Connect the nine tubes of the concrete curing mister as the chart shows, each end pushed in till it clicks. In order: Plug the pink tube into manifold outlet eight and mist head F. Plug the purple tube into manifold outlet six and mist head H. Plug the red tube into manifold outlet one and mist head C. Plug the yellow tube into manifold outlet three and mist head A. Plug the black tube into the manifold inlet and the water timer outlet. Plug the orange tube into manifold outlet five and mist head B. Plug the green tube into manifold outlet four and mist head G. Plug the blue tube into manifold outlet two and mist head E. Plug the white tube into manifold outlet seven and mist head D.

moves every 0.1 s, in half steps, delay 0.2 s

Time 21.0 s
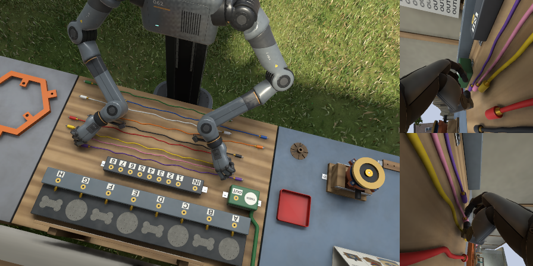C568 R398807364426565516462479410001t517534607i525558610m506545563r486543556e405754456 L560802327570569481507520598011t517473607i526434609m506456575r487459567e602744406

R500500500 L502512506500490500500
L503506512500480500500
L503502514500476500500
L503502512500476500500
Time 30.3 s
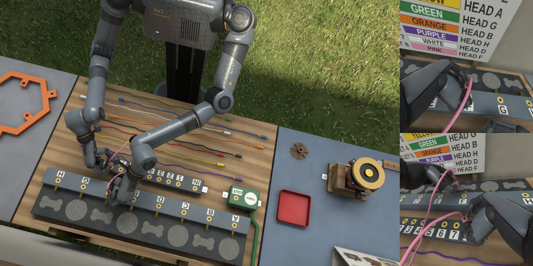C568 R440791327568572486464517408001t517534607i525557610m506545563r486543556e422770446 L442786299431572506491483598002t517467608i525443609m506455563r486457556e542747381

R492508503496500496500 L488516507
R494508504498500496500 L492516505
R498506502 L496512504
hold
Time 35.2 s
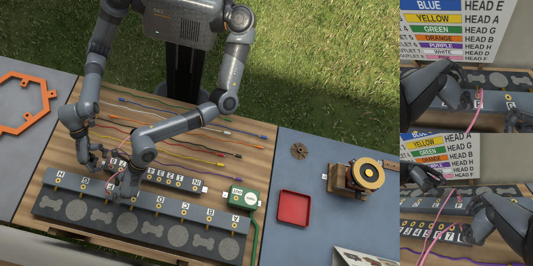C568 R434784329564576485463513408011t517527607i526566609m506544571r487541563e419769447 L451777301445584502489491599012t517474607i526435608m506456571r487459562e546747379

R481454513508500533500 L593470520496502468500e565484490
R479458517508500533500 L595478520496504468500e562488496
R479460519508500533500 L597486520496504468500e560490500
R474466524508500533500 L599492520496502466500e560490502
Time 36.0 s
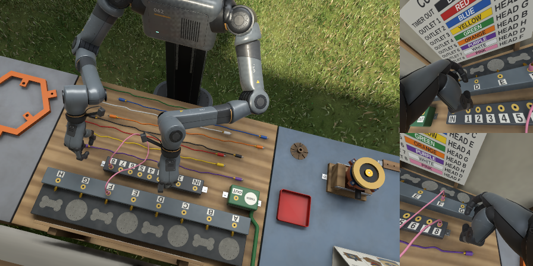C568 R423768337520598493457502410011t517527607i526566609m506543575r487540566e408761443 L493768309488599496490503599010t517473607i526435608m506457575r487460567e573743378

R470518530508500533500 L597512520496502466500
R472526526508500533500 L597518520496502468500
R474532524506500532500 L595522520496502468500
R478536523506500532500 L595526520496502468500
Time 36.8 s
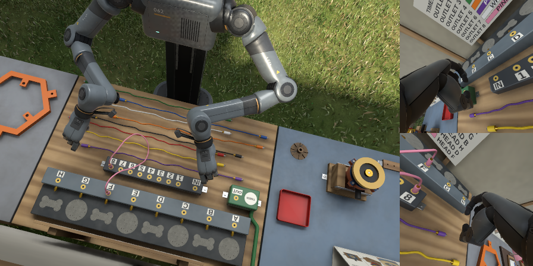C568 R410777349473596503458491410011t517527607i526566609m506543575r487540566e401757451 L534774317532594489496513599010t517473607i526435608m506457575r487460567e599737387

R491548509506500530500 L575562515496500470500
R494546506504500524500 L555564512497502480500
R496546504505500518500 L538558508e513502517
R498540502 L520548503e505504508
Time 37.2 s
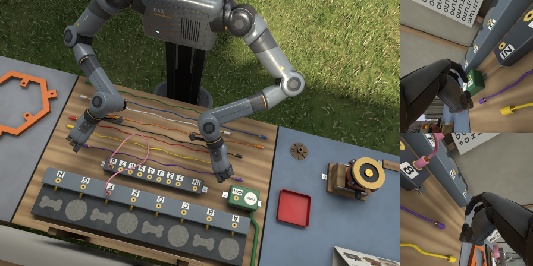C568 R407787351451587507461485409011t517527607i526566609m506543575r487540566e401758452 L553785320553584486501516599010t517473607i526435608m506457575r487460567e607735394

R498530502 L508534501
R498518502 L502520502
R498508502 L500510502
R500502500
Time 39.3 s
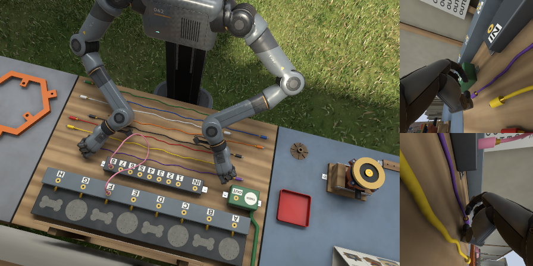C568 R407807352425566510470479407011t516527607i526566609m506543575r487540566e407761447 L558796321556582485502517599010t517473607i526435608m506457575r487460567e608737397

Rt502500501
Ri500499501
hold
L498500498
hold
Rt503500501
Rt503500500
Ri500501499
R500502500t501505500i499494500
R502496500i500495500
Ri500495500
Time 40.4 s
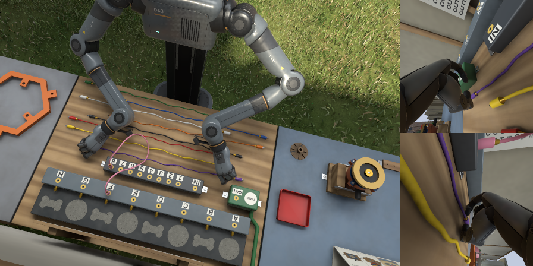C568 R407807352425566510470479407011t517527607i526565609m506543575r487540566e407761447 L558796321556582485502517599010t517473607i526435608m506457575r487460567e608737397

R502500500i500494500
R502504500
R502506500t500497500i500499500
Rt501503497i500495496m500500499r500500499
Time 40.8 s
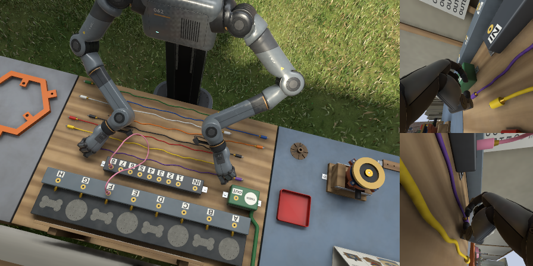C568 R408807352425566510470479407003t518532608i525558610m506543575r487540566e407762447 L558797321556582485502517599010t517473607i526435608m506457575r487460567e608737397

Rt501510495i499490493m500500497r500500497
Rt502515493i499486491
Rm500500497r500500497
Rt503515493i499485491m500500497r500500497
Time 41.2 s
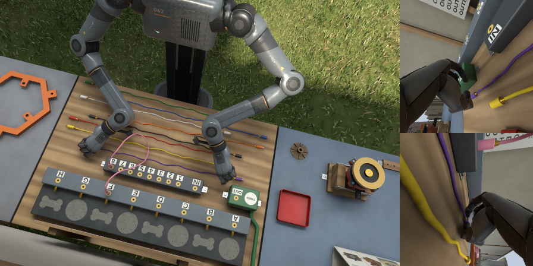C568 R408807352425566509470479407002t517532607i525557608m506544573r487540565e407762447 L558796321556582485502517599010t517473607i526435608m506457575r487460567e608737397

Ri499484491m500500497
R498496502m500500497r500500497
R494486502m500500497
R482476503t503514494i499486491m500500497r500501497
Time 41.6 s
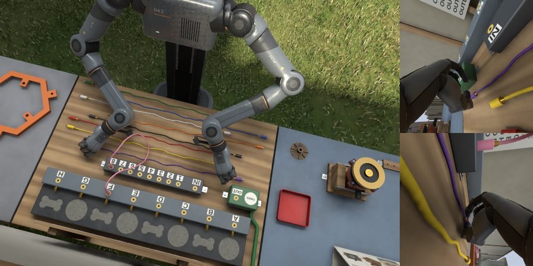C568 R408807352425566509470479407001t516533607i525557609m506544569r487540561e407762447 L558796321556582485502517599010t517473607i526435608m506457575r487460567e608737397

R468472504t503509497i499490494m500500497
R457478507t503506498i500492495m500500497r500501498
R451492509m500501498r500501498e473480516
R453506509r500501499e477482515
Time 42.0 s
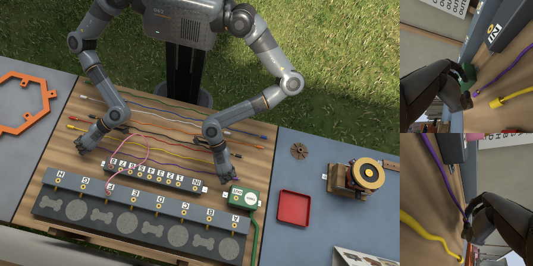C568 R403802353425566509470479407001t516532607i525556609m506544565r487541558e404760449 L558797321556582485502517599010t517473607i526435608m506457575r487460567e608737397

R462516506m500501499r500501499
R476518504
R488516501
R496512502
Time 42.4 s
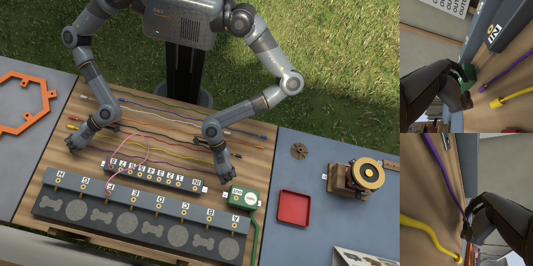C568 R395804354425566510470479407002t517532607i525556609m506545564r487542556e400757452 L558796321556582485502517599010t517473607i526435608m506457575r487460567e608737397

R500508500
R500504500
hold
hold
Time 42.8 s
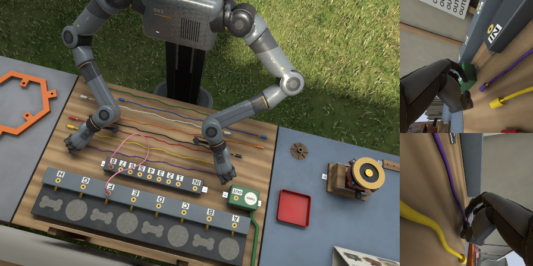C568 R393807354425566510470479407002t517532607i525556609m506545563r486542556e400757453 L558796321556582485502517599010t517473607i526435608m506457575r487460567e608737397

L496508500500500494500
L490514499501498486500
L486522497499498480500
L486528495499500478500
L490530497500500476500
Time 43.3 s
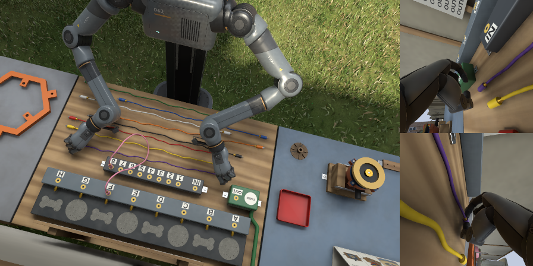C568 R393806354425566510470479407002t517532607i525556609m506545563r486542556e400757453 L557798321560579486502516599010t517473607i526435608m506457575r487460567e606739395

L494530500500500476500
L496526500499500484500
L498520498498502496500
L498514494500514500500
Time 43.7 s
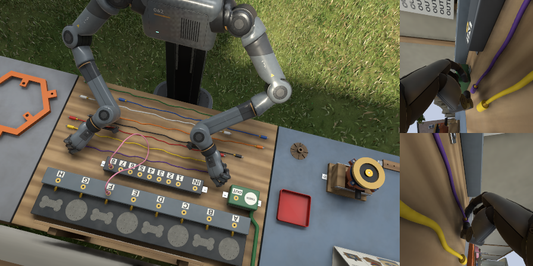C568 R393807354425566510470479407002t517532607i525556609m506545563r486542556e400757453 L556803320571569486504516599010t517473607i526435608m506457575r487460567e598744392

L497508488500526500500
L499510492496520502500
L500512498492508503500
L500508500494502504500
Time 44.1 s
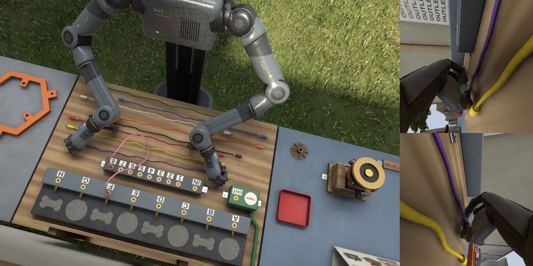C568 R393807354425566510470479407002t517532607i525556609m506545563r486542556e400757453 L555807319573565480512516598010t517473607i526435608m506457575r487460567e598744392

L500504500498500502500i500499501
Lt502501501
hold
hold
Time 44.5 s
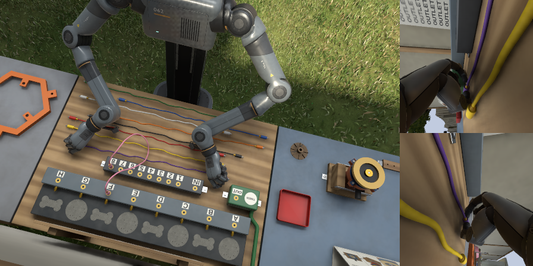C568 R393806355425566510470479407002t517532607i525556609m506545563r486542556e400757453 L555808318571566473518520596010t516473607i526435608m506457575r487460567e599744393

Li500499501
L500502500t502496501i500504501e498496494
L498498500t501496500
L496498500t501496500i500505500
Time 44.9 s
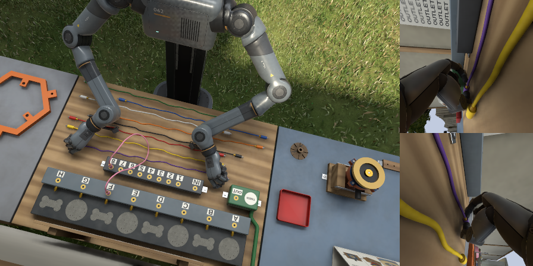C568 R393806355425566510470479407002t517532607i525556609m506545563r486542556e400757453 L555808318571566473518520596010t516473607i526435609m506457575r487460567e599744393

R500498500 L498500500t500497500i499506499
L500504500i499506499
L500506502i499505500
L500508502t501500499i500503499
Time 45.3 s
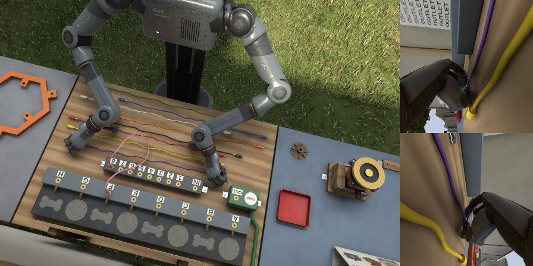C568 R393806354425566510470479407002t517532607i525556609m506545563r486542556e400757453 L554808318570566473518520596004t517469608i525440609m506457575r487460567e599744392

L502508502t501494496i499508495m500500497r500500498
Lt502487493i499513491r500500497
Lt502486493i499514491m500500497
Lt503485493i499515491m500500497r500500497
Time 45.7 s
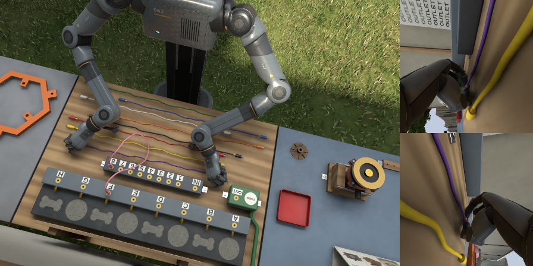C568 R393806355425566510470479407002t517532607i525556609m506545563r486542556e400757453 L554808318570566473517521596001t517467607i525443608m506456573r487460566e598744392

L500504502m500500497r500500497
Li499516491m500500497
Lm500500497r500500497
R502494502 L502498504
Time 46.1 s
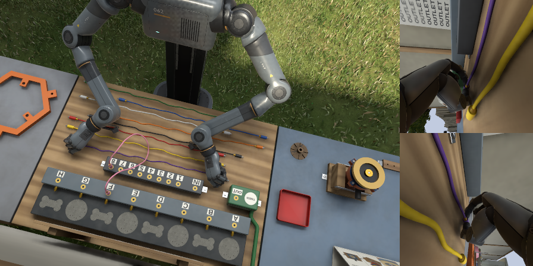C568 R393806355425566510470479407002t517532607i525556609m506545563r486542556e400757453 L554808318570566473517521596001t516467607i525443608m506456570r487460562e599744392

R502484506 L503490510m500500497r500499497
R505478518 L507480520
R510478537 L508474537t503489495i499512492m500500497r500499498
R514480561 L514474559t503494498i499508495r500499498
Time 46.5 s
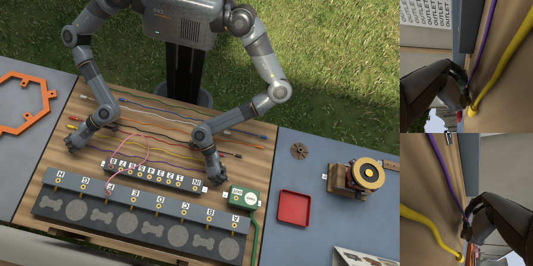C568 R393805355425566510470479407002t517532607i525556609m506545563r486542556e399757453 L554807319570566473518520596001t516467607i525443609m506456567r487459559e599744392

R519482583e480484559 L521478582m500499498e540482531
R524486598i499491494e480480567 L524484596t503492497i499510494r500499499e540482535
R525492602t502509497i499490493e485480569 L523488602t503489496i499511493e538486539
R523498602t502511496i499488492e489480569 L523492602500498500500t503488495i499513492e535488540
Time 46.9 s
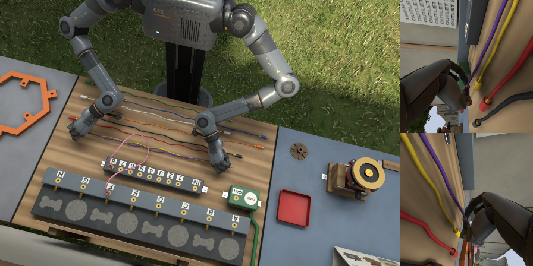C568 R397800370425566509470479407002t517532607i525556609m506545563r486542556e396755463 L558802333570566473518520596001t517467607i525443609m506456563r487458556e606741397

R523500602t503512495i499487491e492476568 L525494602t503486493i499514490e531488540
R525500602t503514494i499485490e494472564 L526494600t504485492i499515489e529488540
R525500602t503516493i499484489e494470562 L524490600e528488538
R521482580500502496500 L513468573504498506500e528474528
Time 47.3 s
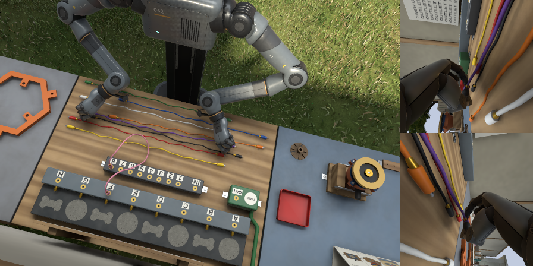C568 R402799392426566509470479407002t517532607i525556609m506545563r486542556e393749478 L563800355570566473518521596001t516467607i525443609m506455563r486457556e615737406

R513454541497502484500 L494434526509500521500e529444512
R508444507495504480500i499484488 L478426493512500525500e524448508
R503458490497504484500 L473448484509502519500e512490525
R501470486497502488500 L471468486507502512500e504556564
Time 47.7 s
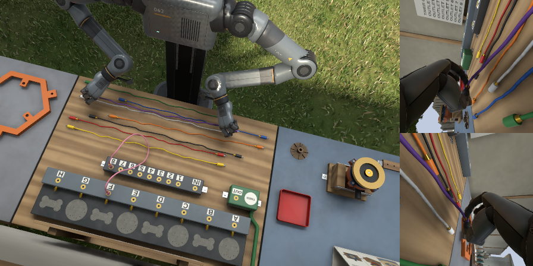C568 R406795406429570509468479407002t516532607i525556609m506545563r486542556e390741489 L564793367565572475517519597001t516467607i525443609m506455563r486457556e621730412

R501474488497502488500t504511495i499487491r500501500 L477472490505502512500t504486494i499514491e489596602
R501474488497502488500t503506498i499491494 L487470491503500510500t503488495i499513492e475604611
R501472488497500490500i499492494 L489468489501500510500t504486493i499514490e451604607
R503470480497500488500e517518517 L481470485501500512500t504485492i499516489e424608595
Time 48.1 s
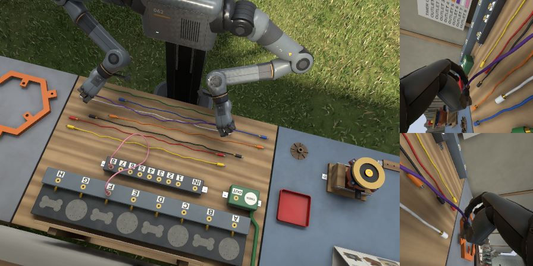C568 R407787403439579508464481409002t517532607i525556609m506545563r486543556e388736490 L558783364554581480515514598001t516467607i525443609m506455563r486457556e622738424

R502466470495502482500e567582546 L469468482505500514500e399606570
R498462468493502480500e619628552 L463466480507500516500e392590533
R490460465493504480500t502508497i499490494e637632521 L455464477507500520500t504487494i499514491e400570496
R487456451492504475500t502510496i499489493e594600468 L440462470508502527500t503492497i499510494r500499500e392562465
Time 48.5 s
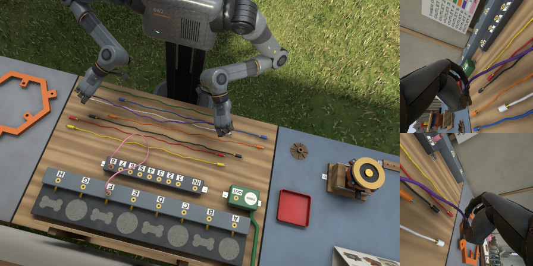C568 R408781399447585506462482409002t518532608i525556609m506545563r486543556e394743494 L554778362547586483514512598001t516467607i525444609m506455563r486457556e606761443

R486454433490504469500t502512495i499488492e539562426 L422464461512502531500t503494498i500508495e381552444
R483458423490504465500t502510496i499489493 L411468456514502533500
R479464420490504463500t502506498i500492495 L407472458514502533500
R479470420490504465500t502507497i499491494 L410478462512502535500t502493497e426504433
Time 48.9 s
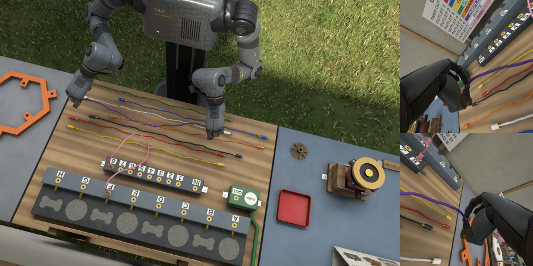C568 R406772388465593502456485411002t517532608i525556609m506545563r486543556e413764490 L541770356529595489513508599001t517468607i525444609m506455563r486457556e582775438

R481474421490504465500t502509496i499490493 L412484462512502535500t502491496i499510494e454494433
R481480419488504465500t502511495i499488492e491498419 L412490460514502535500t502489495i499511493e480484431
R477486414488504465500t503513495i499487491e489490427 L411494458514502535500t502487494i499513491e490480435
R473492414488504465500t503514494i499486490 L409500458512502533500t503486493i499514490e492480445
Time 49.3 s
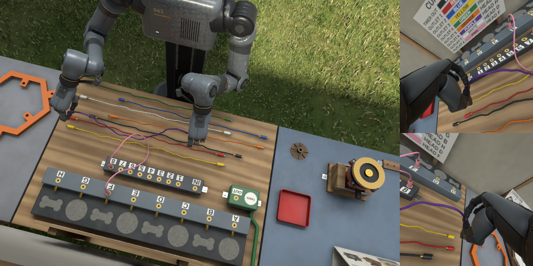C568 R402765369494600496450493414002t517532607i525556609m506545563r486543556e414769469 L517765347502600500513500599002t517468607i525444609m506455563r486457556e566776422

R473498416488506465500t503516493i499484489 L408506460512502535500t503484492i499515489e489482455
R473502418488506465500 L410510462514502535500e490484461
R473508418490504465500 L412516460514502535500t504483492i499517489e494482464
R473514418490504465500 L412522460514500535500e490486471
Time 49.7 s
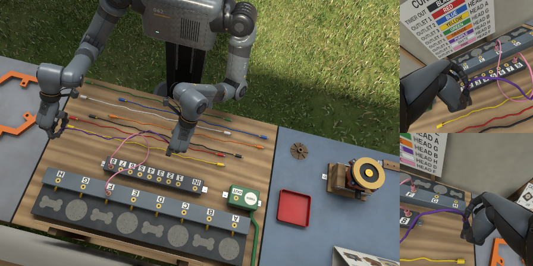C568 R398764350521597488446501416002t517532608i525556609m506545563r486543556e413767453 L496765338477597511516493598001t516467607i525444609m506455563r486457556e563772409

R473522418488506467500 L412530460514500537500e489488477
R471530420488506467500 L414538462512502537500e487492483
R473538424488506467500 L418548465512502535500e491490483
R474548430490506467500 L424562467512500531500e493490484
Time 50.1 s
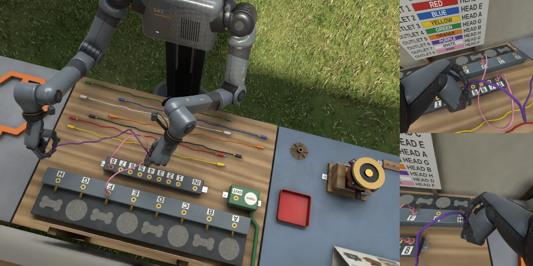C568 R393767331545587481446510416002t516532608i525556609m506545563r486543556e414763439 L476770330454586522520486597001t515467607i525444610m506455563r486457556e560768402

R476558438492506471500 L436572470510498525500e499488482
R481564455495504484500 L457570479505498516500e497494490
R488562471 L477564486
R493550488 L490552495
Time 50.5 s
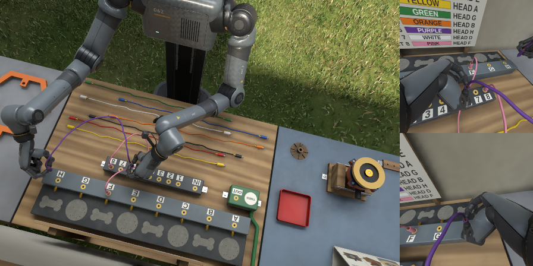C568 R389776316564573475447517417002t516532608i525556609m506545563r486543556e415757427 L459782324439573529524482595001t515467607i525444610m506455563r486457556e557765397

R496536498 L496536500
R498522502t504513494i499486490 L500520500t506486494i499515489
R498512500t504509497i499490493 L502512500t505490496i499512492
Rt503506497i499492494 Lt504493498i499509494
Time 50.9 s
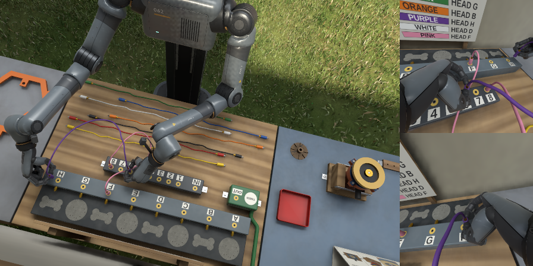C568 R388786313564572474447517417002t516532608i525556609m506545563r486543556e415755424 L457792323437572529524483596001t515467607i525444610m506455563r486457556e555766398

hold
Lt503492497
R500500502
hold
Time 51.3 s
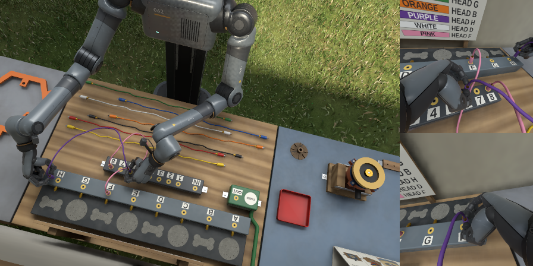C568 R388787313563573474446517417002t517532607i525556609m506545563r486543556e415755424 L457793323437572528524483596002t517468608i525444610m506455563r486457556e555766398

hold
hold
hold
L500498498
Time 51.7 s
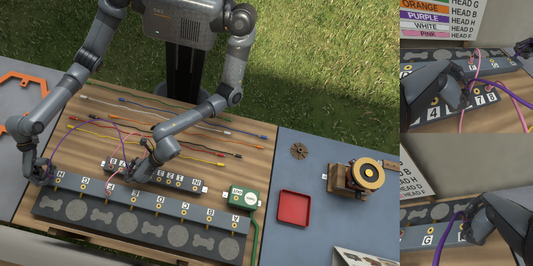C568 R387787313563573474446517417002t517531607i525556609m506545563r486543556e415755424 L457793323437572528524483596002t517468608i525444610m506455563r486457556e555766398

L500490498
L502480498
L504466498
L508458497
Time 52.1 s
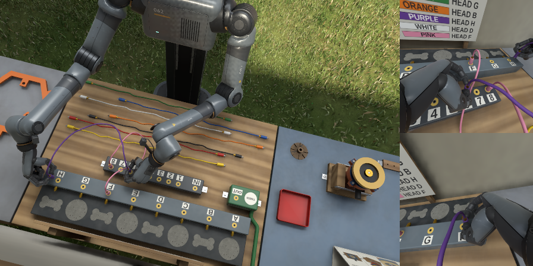C568 R387787313563573474446517417002t517531607i525556609m506545563r486543556e415755424 L457791322437572528524483596002t517468608i525444610m506455563r486457556e555766398

L508460497
L508468497
L504478496
L502490498
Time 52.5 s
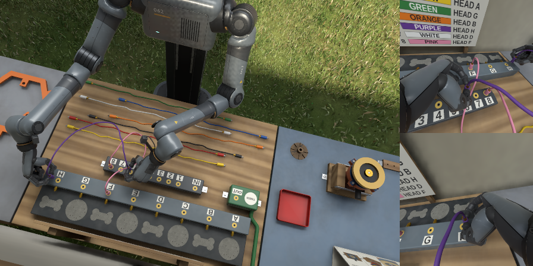C568 R388787313563573474446517417002t517531607i525556609m506545563r486543556e415755424 L458783322437572528523483596002t517468608i525444610m506455563r486457556e556765396

L502496500
hold
hold
hold
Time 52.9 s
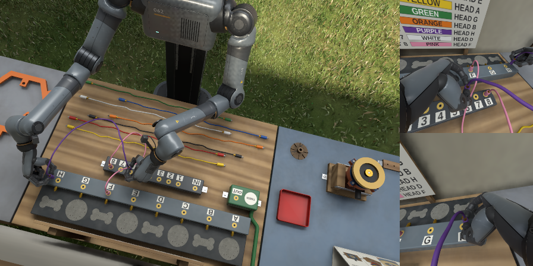C568 R387787313563573474446517417002t517531607i525556609m506545563r486543556e415755424 L459781321437572528524483596002t517468608i525444610m506455563r486457556e557764396

hold
hold
hold
L498510502
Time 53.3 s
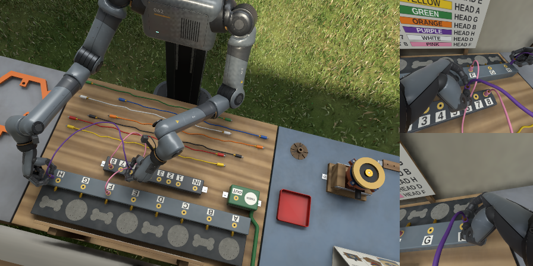C568 R387787313563573474446517417002t517531607i525556609m506545563r486543556e415755424 L459781321437572528524483596002t517468608i525444610m506455563r486457556e557764396

L496520504
L496524504
L496522504502500502500
L496522504
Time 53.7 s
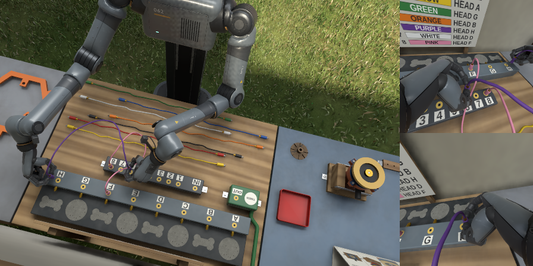C568 R387787313563573474446517417002t517531607i525556609m506545563r486543556e415755424 L458784322437572528524483596002t517468608i525444610m506455563r486457556e556764396

R502500500 L498524504
R510502497498500500500 L498524504
R516504493496500500500 L498522502500500502500
R516506493496500500500 L498522502
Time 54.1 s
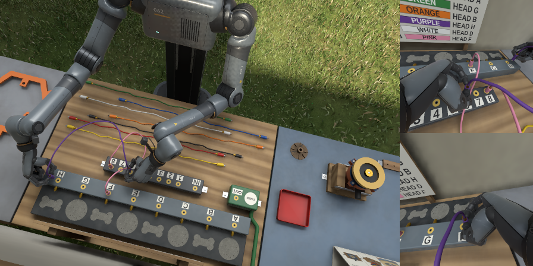C568 R388787313563573474446517417002t517531607i525556609m506545563r486543556e415755424 L458788322436572529524483596002t517468608i525444610m506455563r486457556e556765398

R514508495496500500500 L500522502
R508504497 L500514502
R502500498
hold
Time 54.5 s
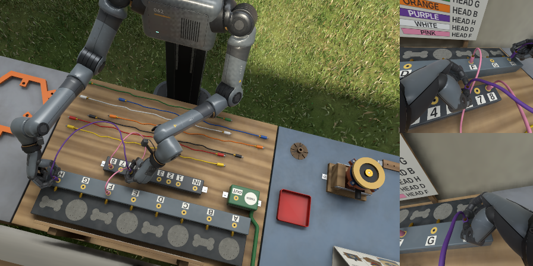C568 R391788312563572472446515417002t517531607i525556609m506545563r486543556e417757424 L457794323436571529524483596002t517468608i525444610m506455563r486457556e556766399

hold
R500500500 L498502500e509496493
R502502498498500502500 L498504500e513494491
R502504498498500504500 L500506500500500502500
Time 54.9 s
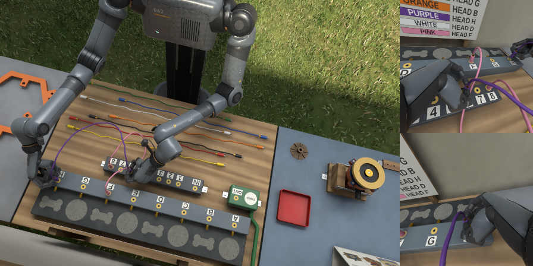C568 R391788312563572471446514417002t517531607i525556609m506545563r486543556e418757424 L457794323436571529524483596002t517468608i525444610m506455563r486457556e556766399

R502506500 L500506500t501491496i499509495
R500506500 L500506500
R500508500 L500504500
R500508500 L500508500
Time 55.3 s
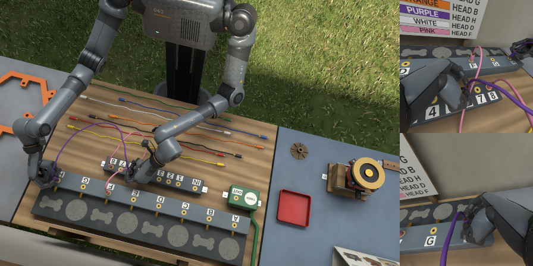C568 R391789311562573471446513417002t517531607i525556609m506545563r486543556e418758425 L457795323435570529524483596001t517468608i525444610m506455563r486457556e557766398

R500508500 L502512500t502491496i499510494
Rt503508497 Lt502489495i499511493
Rt503510496i499490494 Lt503487494i499513492
Rt503512496i499489493 L500508500t503486494i499514491
